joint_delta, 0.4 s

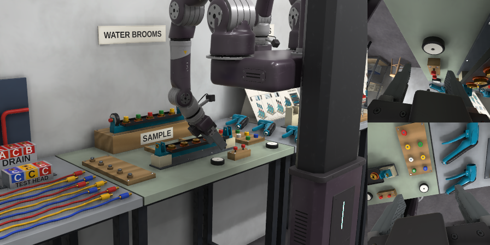R joints 28 38 -1 120 0 23 -28, 377 -357 1075, 0 0 -100, 0 -100 0, 94. L joints -10 36 84 60 85 40 -1, 271 7 880, -16 -62 -77, 96 -26 1, 65. Torso joints 882. Base. Camera -739 1107 1298, 71 -66 -23, -68 -73 0

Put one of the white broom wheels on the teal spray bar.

R500501498501499500501500 L531610500424555572476500 B500500500
